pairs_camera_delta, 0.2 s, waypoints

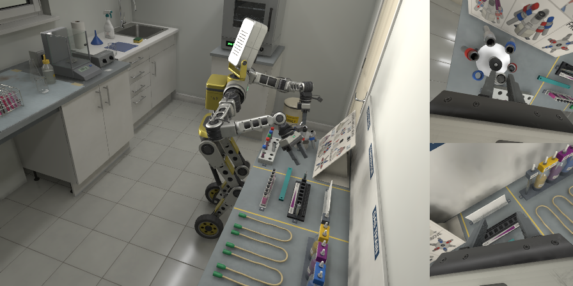R 389 71 1463, 50 87 2, -65 38 -66, 64. L 535 -129 1957, 2 94 34, -20 34 -92, 25. Base. Camera 1886, 6 -84 -55

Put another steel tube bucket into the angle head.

R: position x=+0 y=+0 z=+0 | L: position x=-9 y=+11 z=+6 rotation rx=-0.1 ry=+0.0 rz=+0.0 grip=-8 | base forward=+0 left=+0 turn_left=+0.0
